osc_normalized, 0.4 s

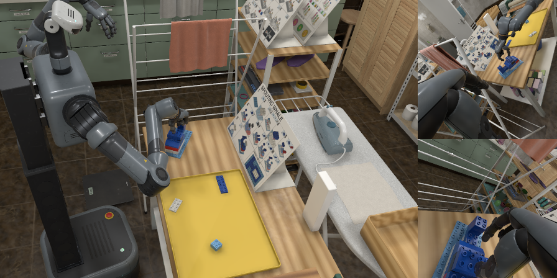R 484 -25 916, 1 1 -100, 83 56 1, 21, tips 16 19 123, 26 71 125, 6 43 69, -13 40 61. L 279 410 1204, 0 0 -100, -66 75 0, 96, tips 17 13 122, 29 -106 123, 6 -107 125, -18 -107 121. Base. Camera -72 -1281 2129, 37 63 -68, 89 -44 7

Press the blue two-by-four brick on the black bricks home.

[0.038, 0.038, -0.071, 0.009, -0.017, 0.000, 0.55, 0.000, 0.000, 0.000, 0.000, 0.000, 0.000, 0.000, 0.002, 0.018, 0.002, 0.001, 0.017, 0.000, 0.000, 0.000, 0.000, 0.000, 0.000, -1.00, 0.000, 0.000, 0.000, 0.000, 0.000, 0.000, 0.000, 0.000, 0.000, 0.000, 0.000, 0.000, 0.000, 0.000, 0.000]
